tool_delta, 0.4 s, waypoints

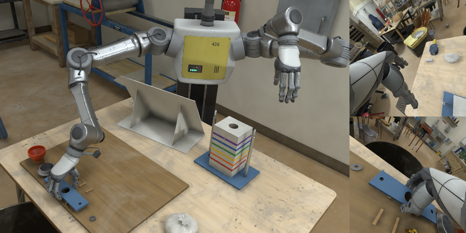R -360 919 916, 0 100 0, -68 0 -74, 50, tips 13 17 134, 25 83 136, 6 84 135, -11 83 132. L 381 489 998, 0 100 0, -2 0 100, 104, tips 9 10 133, 25 -112 135, 6 -113 135, -11 -113 131. Base. Camera 953, 3 52 85, 100 -6 0

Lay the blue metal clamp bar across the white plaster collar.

R500500500500500500483t503533491i499482496m500490497r500496499 L500500500 B500500500
